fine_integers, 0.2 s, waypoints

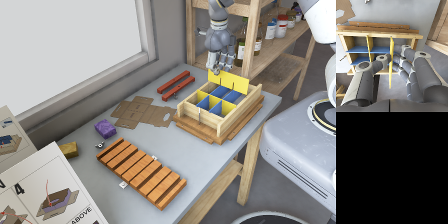R 542 -58 165, 3 -8 -100, 27 -96 8, 0, tips 0 -12 175, 30 10 178, 0 10 178, -30 10 178. Camera -114 569 675, 67 -39 -62, -55 -84 -6
54235,-5822,16522,30302,4206,249,0,0,-1171,17507,3034,998,17761,0,993,17752,-3034,960,17797

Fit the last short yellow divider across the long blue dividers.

54270,-5842,15782,30305,4201,246,0,0,392,16754,3034,6,17363,0,119,17398,-3034,76,17410
